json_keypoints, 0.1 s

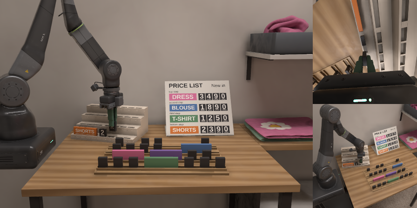R 420 89 885, 0 1 -100, 43 90 1, 11. Base. Camera 572 -1167 1225, 2 98 -20, 100 -3 -1
{"arm": {"points": [419.3, 88.1, 1004.6, 412.9, 75.1, 884.5, 426.1, 102.9, 884.7]}, "base": [0.0, 0.0, 0.000]}

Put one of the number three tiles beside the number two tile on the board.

{"arm": {"points": [414.8, 95.2, 994.1, 411.6, 86.6, 874.1, 418.0, 105.5, 874.2]}, "base": [-0.1, 0.1, 0.000]}
